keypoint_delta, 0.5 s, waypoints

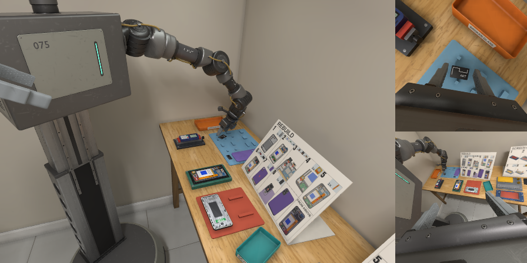R -274 129 354, 60 57 56, 67 3 -74, 110. L 162 677 1156, -31 90 32, 73 1 69, 59. Base. Camera 719, 1 51 86, 100 -2 0

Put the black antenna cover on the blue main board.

R500500500 L502521499 B500500500
